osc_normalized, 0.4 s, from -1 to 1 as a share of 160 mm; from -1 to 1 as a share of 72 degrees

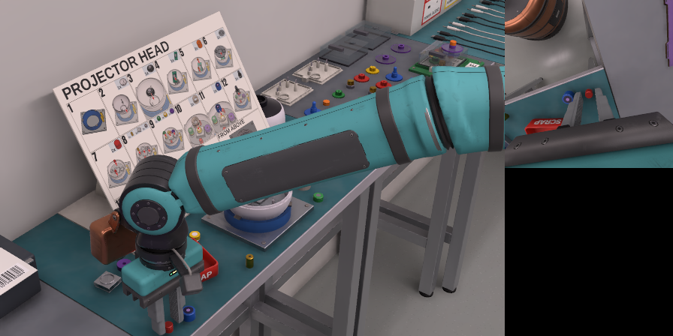R 558 346 22, 0 -1 -100, 2 100 -1, 24. Camera -72 837 803, 57 -61 -55, -73 -69 1

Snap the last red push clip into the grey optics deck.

[-0.001, 0.000, -0.009, 0.000, 0.000, 0.000, 0.56]
